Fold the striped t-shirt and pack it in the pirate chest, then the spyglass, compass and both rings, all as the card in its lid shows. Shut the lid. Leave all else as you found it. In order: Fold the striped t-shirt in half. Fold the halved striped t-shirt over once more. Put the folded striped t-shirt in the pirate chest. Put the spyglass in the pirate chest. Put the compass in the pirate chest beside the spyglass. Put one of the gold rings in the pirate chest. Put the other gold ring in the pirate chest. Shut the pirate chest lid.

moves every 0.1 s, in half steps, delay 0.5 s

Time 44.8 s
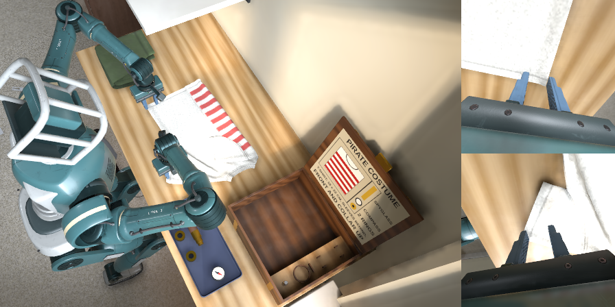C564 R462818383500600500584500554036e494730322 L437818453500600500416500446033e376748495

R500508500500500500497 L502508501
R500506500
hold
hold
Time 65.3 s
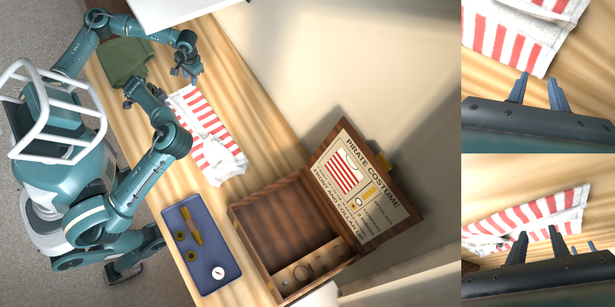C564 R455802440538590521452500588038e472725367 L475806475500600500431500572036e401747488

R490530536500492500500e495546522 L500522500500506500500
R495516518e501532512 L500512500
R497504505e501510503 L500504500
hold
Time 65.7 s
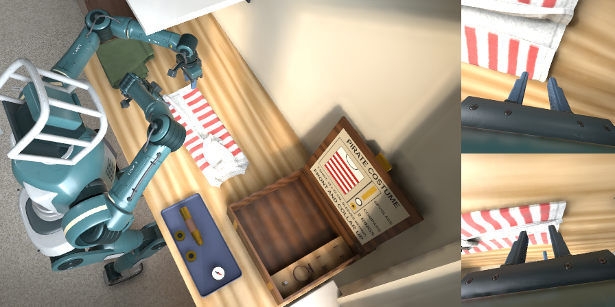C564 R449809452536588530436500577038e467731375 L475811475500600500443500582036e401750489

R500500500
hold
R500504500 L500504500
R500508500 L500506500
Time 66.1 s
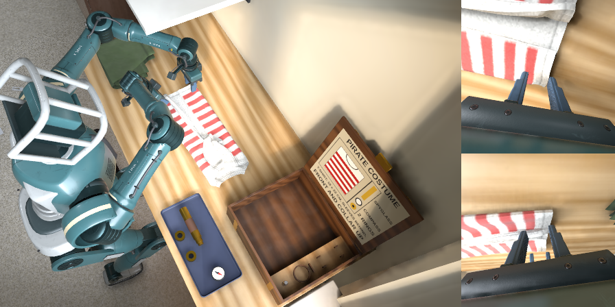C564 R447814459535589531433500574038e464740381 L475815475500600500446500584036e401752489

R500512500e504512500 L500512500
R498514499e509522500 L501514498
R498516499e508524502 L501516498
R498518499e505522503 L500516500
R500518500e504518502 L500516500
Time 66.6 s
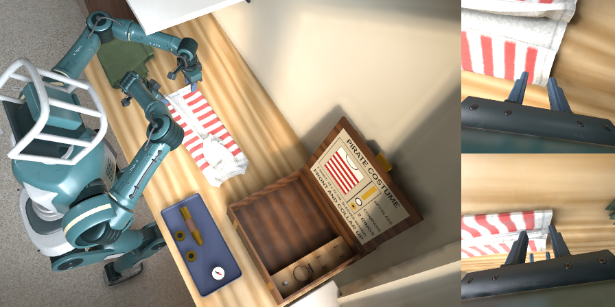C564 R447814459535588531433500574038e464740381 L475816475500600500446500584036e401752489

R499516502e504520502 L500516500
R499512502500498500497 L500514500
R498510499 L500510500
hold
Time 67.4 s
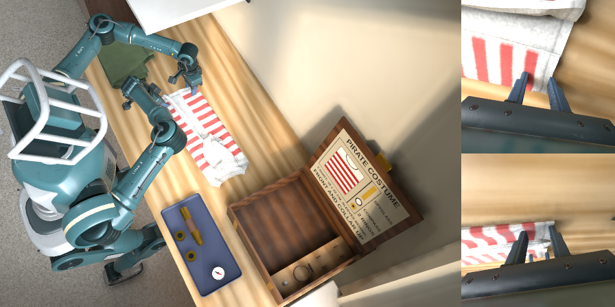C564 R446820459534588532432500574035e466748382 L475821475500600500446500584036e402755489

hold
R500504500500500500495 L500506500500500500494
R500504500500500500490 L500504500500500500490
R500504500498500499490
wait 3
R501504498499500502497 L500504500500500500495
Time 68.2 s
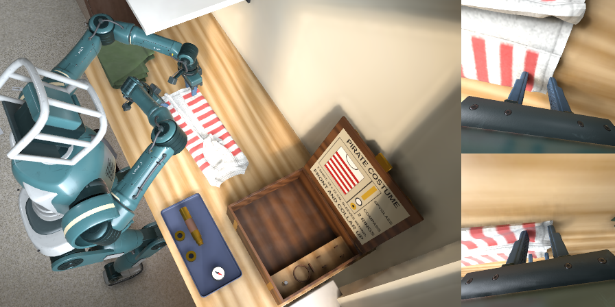C564 R446821459534588533432499574034e467748381 L475822475500600500446500584034e402755489

hold
hold
hold
R500504500498500499495 L500506500500500500495
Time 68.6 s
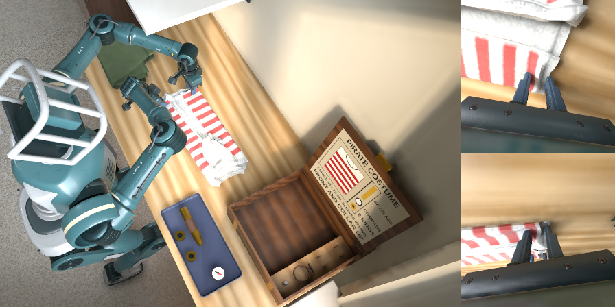C564 R446821459535588532432500574025e466748382 L475821475500600500446500584026e402755489

hold
hold
hold
R500504500500500500495 L497506501499500502495
hold
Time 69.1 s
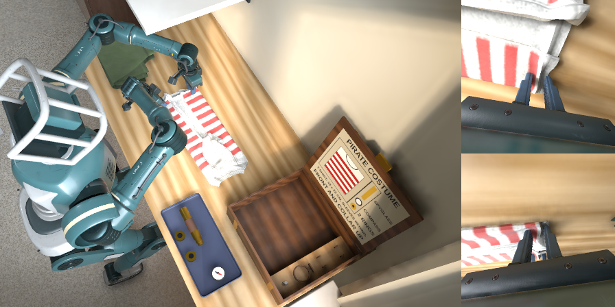C564 R446821459534588532432499574022e467748381 L475821475500600500446500584022e402755489

hold
L500506500
R501504498499500502496 L500506500500500500496
hold
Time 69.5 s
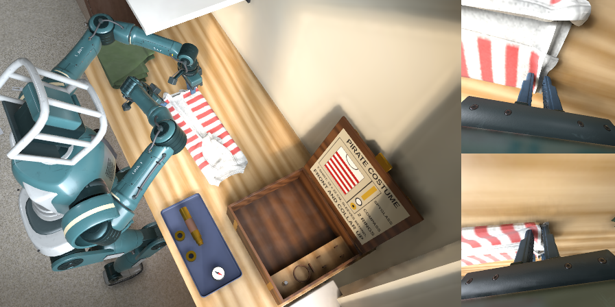C564 R446821459535588532432500574013e466748382 L475821475500600500446500584014e402755489

hold
R500504500
R500504500498500499497 L497506501499500502497
L497506501499500502497
R500504500500500500504
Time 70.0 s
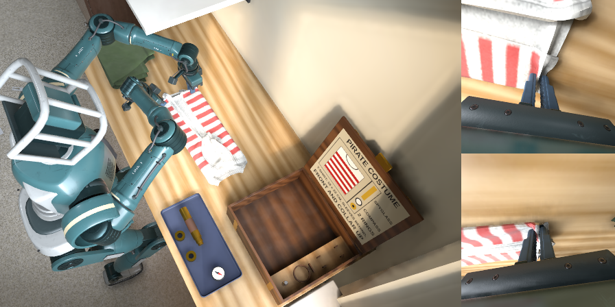C564 R446821459535588532432500574008e466748381 L475821475500600500446500584009e402755489

hold
R500504500499500502495
hold
hold
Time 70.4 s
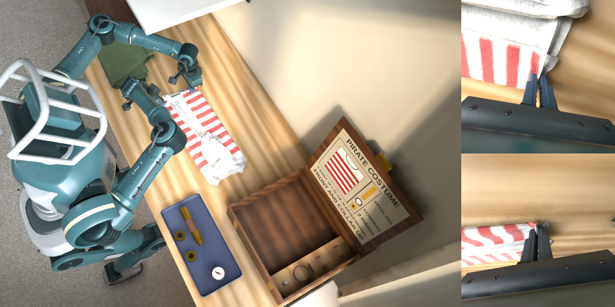C564 R446821459535588532432500574004e466748382 L475821475500600500446500584007e402755489

hold
hold
hold
hold
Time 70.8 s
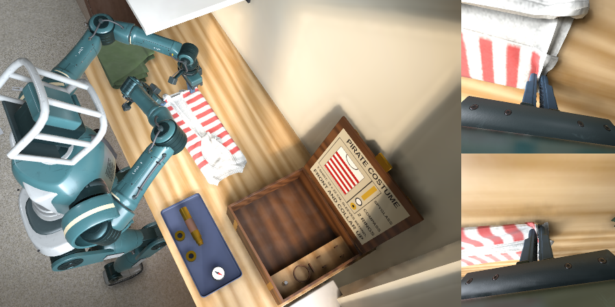C564 R446821459535588532432500574004e466748382 L475821475500600500446500584007e402755489

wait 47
R504496493 L505498496500502500500
R508486489500500500500 L509488491e510488494
R512474481 L517476484
R515464476501502498500 L522466480501500498500
R516462474 L524462476
R517462473 L524460476501500498500
R518462471500502500500 L522462475502502496500
R516464470 L520464475
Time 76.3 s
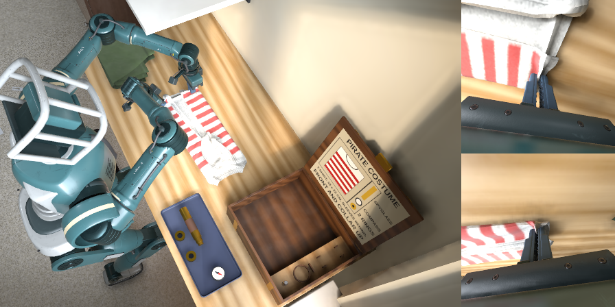C564 R447819458534588532432500574003e468746380 L476820474500600500447500584007e403754488

R516466470501502498500 L521464473502502496490
R518466471501502498500 L521464473
R518466471501502498500 L519464472501500498500
R519466469 L520466467502502496500
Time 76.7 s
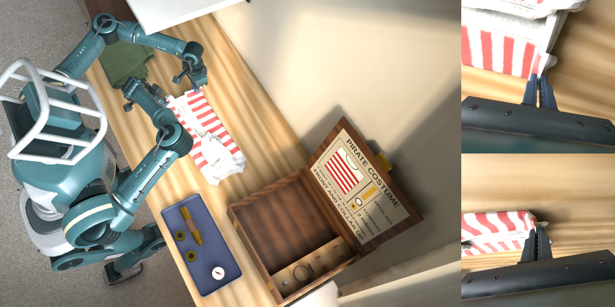C564 R450811453536588532433500574003e472741375 L481813469501600501447500585006e407750485

R519466469500502500500 L519468469
R520466467501502498500 L520468467502502496500
R520468467501502498500 L520468467
R520470467501502498500 L520468466502502496500
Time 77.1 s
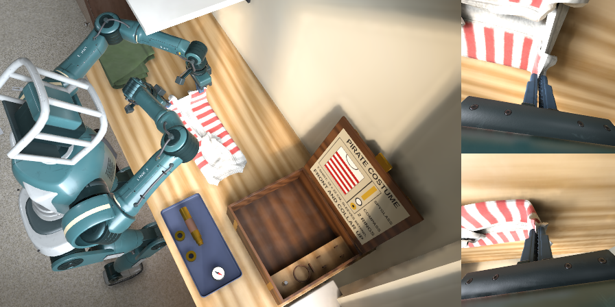C564 R454804446537587533434500575003e476735369 L485805464503600502448500585005e411747482

R520468467501504498500 L520468466502502496500
R520468466 L520466467503502495500
R520466466501502498500 L520466466503502495500
R520466466501502498500 L523466465503502495500e518476471
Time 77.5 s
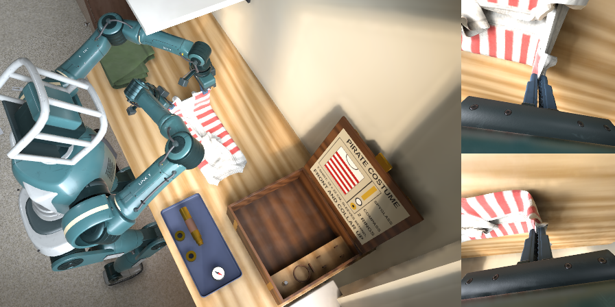C564 R459796440538586533435500576003e480730362 L489798457505600503449500586005e415743479

R521470464501504498500 L523470465502502496500
R522476462502504496500 L523474465502502496500
R522484462502504496500 L524482463503504495500
R522490462 L522492462503504495500
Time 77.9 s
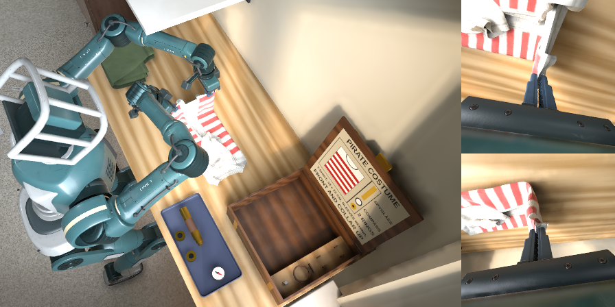C564 R463790433540585533436500577003e483726354 L493791450508600505450500586005e419740474

R525498461501504498500 L523500460503502495500
R526504459 L526504459503502495500
R525508457501504498500 L527508458
R526510455502504496500 L527510458502502496500
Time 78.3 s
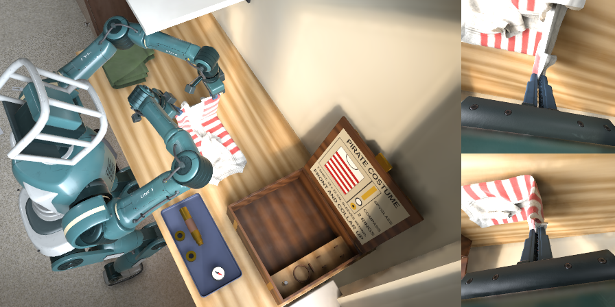C564 R468783425542584534438500578003e486723345 L498784442510599506451500587005e424736467

R527512458 L527512458501502494500
R526514459501502498500 L526512459501502494500
R525518461501504498500 L525516461503504495500
R522520462 L524518463
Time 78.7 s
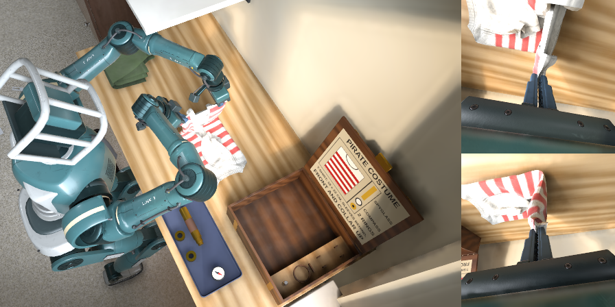C564 R473782417544583534439500580003e489723336 L504783434514599508453500588005e428735461

R521522464501502498500 L521524464502502496500
R520528466502502496500 L522528467501502494500
R520534467 L521532468
R520536467501504498500 L519534469502502496500
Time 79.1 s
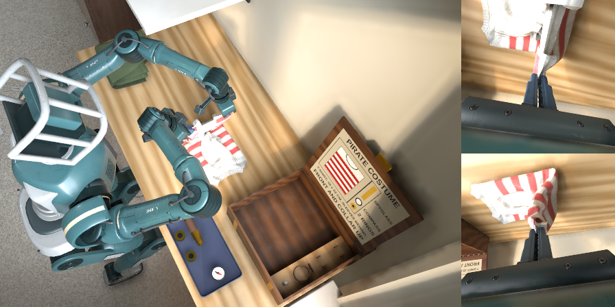C564 R479785408547582534441500581003e492725326 L509786425517598509454500589005e433737454

R519536469 L519538469502502496500
R518538471501502498500 L519538472502502496500
R518538471501502498500 L518538471502502496500
R517538473501502498500 L517536473502502496500
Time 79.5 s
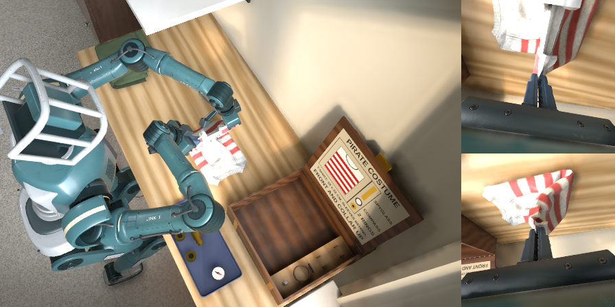C564 R484790400549580534442500582003e494729317 L514791417520597510456500590004e437739448

R517538473501502498500e503520477 L516538474502502496500
R516540474501502498500e502520479 L516540474
R515540476501502498500 L515540476500502496500
R513542475501502498500 L514540478
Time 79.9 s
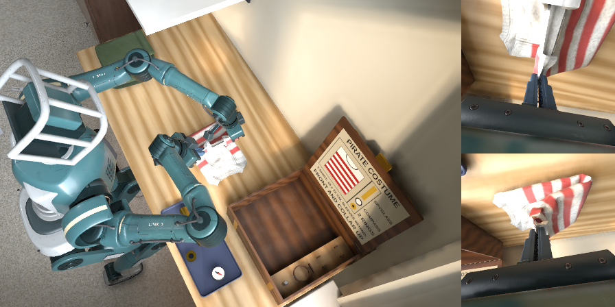C564 R488797394550579534444500583003e496734311 L518798411523597511457500590004e441744442

R510534481 L511532483
R507524486 L509524487501500498500
R504512493 L506512494
R501504498
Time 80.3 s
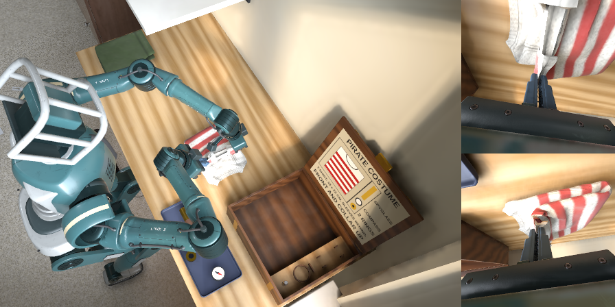C564 R492806388552578534445500584003e497739306 L522807405524596512458500591004e443749435

hold
hold
R501500498500502500510 L502500496500500500510
R502500496500502500512 L503500495
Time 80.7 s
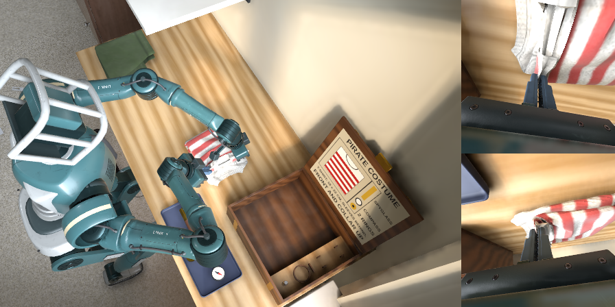C564 R494813384553578534446500584003e497744302 L524814401526596512458500591004e445753431

R503500495500500500500 L504500493
R505500496500500500509 L505500496500500500508
R505500496 L503500495
R506500494500500500507 L504500493500500500508
R504500493 L504500493
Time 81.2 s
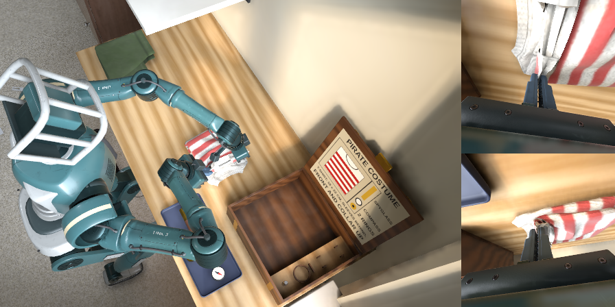C564 R494813384553578534446500584005e497745302 L525814401527596512458500591008e445754430

R503500495 L503500495
hold
L501500498
hold
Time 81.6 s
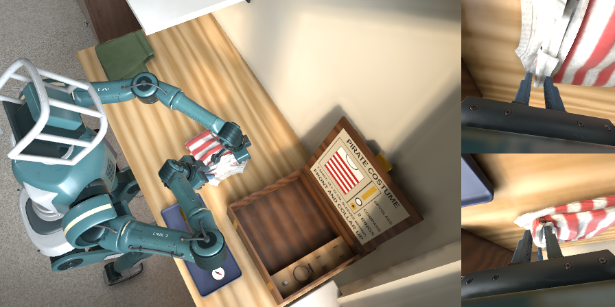C564 R495813383553578534446500584023e497745300 L526814400526596512458500591022e445754428

hold
hold
R504496484500500500503 L509496487496500498500
R509490471500500500505 L518490474493500496504
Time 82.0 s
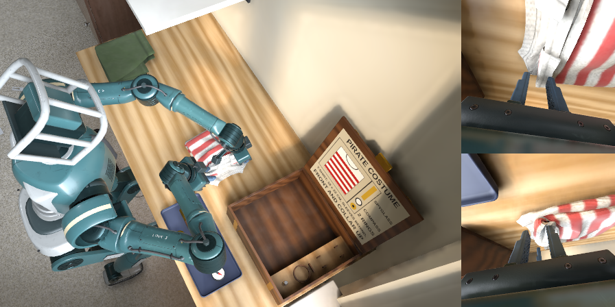C564 R496813382553578534446500584030e497745299 L526814399526596512458500591030e445754427

R511478463 L519478469490500493500
R509464462 L515462476489500492500
R505448469 L509442487490500493500
R502442479e474472459 L504432493493500496500
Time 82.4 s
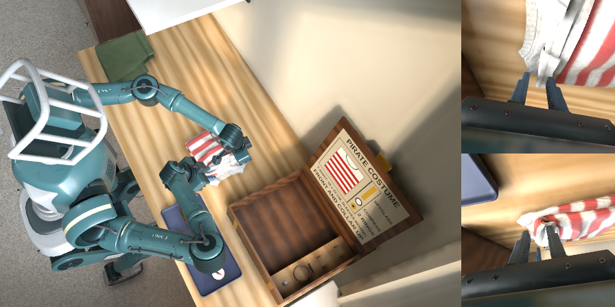C564 R496813382553578534446500584031e497745299 L526814398527596512458500591030e445755426

R501456489499500502500 L496448503498500499500
R501474498498500504503 L490470515504500502503
R501488503498500504500 L480484530505498503500
R500492504498500504500 L467486546504498505504
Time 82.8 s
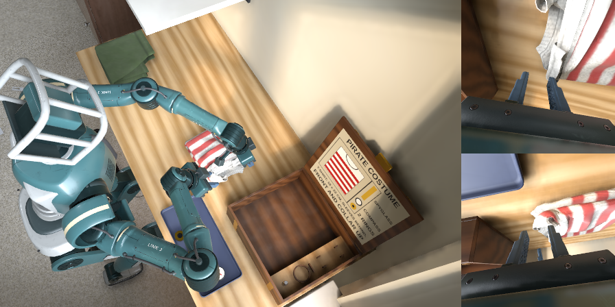C564 R498807374553578534446500584035e493744288 L530808393531595505458509590034e446754423

R500492504498500504500 L458488559504498505500
R500494504498500504500 L452490565507498504500
R500494504498500504500 L447494569507498504500
R500494504496500503503 L447494571506498506500e469474572
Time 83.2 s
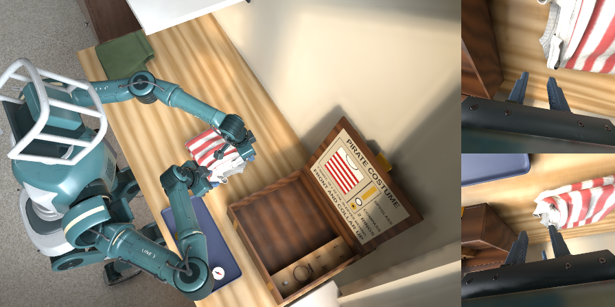C564 R498799372552579534446500584038e489740282 L529798394532595505458509590037e445748425

R502496505496500503500 L449496566504498505500
R502496505497500505500 L451498558504498505500
R503496508497500505500 L453502554503496504500
R504496509497500505500 L454500553501496503500
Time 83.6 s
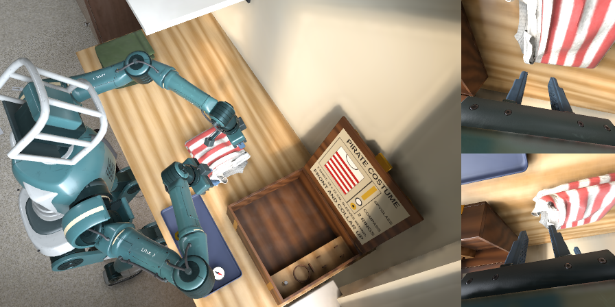C564 R498798373550580532446500584038e489739283 L519796407529595509457504590038e441743440

R508496511496500507500 L455500551499496502500
R511496513496500507500 L454500548
R515496515497500505500 L454500548499496502500
R518496517497500505500 L451500549
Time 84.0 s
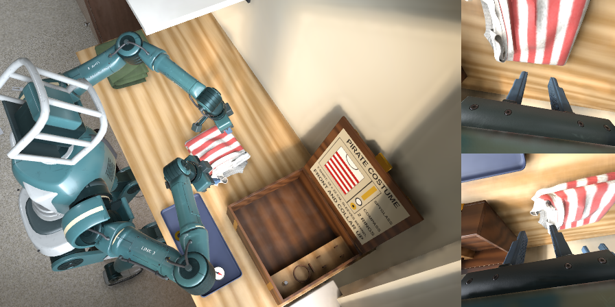C564 R499797374547583531446500584041e489737285 L508795420526596513455500589038e434738455

R520496517496500507500 L452500547501496503500
R522496518496500507500 L452500547
R524496519497500505500 L451500546499496502500e450494539
R524496519497500505500 L449502545
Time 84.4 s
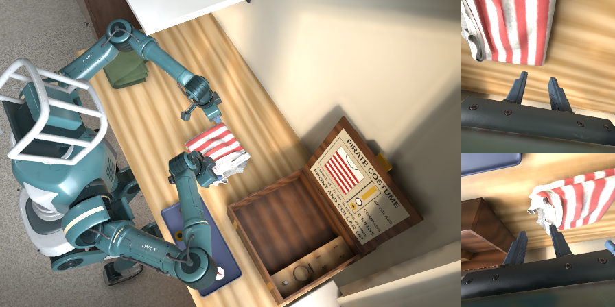C564 R501796376544585528446500584041e490736287 L498795431526596513453500588038e425737466

R521498516497500505500 L458500537
R516500513 L471500525499498502500
R508500506499500502500 L486500513
hold
